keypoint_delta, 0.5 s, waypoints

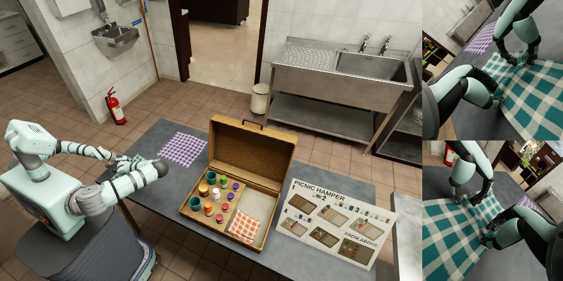R -536 1131 883, -13 99 5, 26 -2 97, 21, tips 13 21 105, 17 52 106, 4 58 105. L -605 1131 932, 11 99 -10, -79 2 -62, 21, tips 13 -22 104, 18 -55 105, 4 -58 105. Base. Camera 1944, -3 70 71, 100 5 0

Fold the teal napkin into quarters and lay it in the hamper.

R501504499503499512496500487t499509500i500488499m500502500 L500502500508500509487501492t499493500i500508500m499506500 B500500500
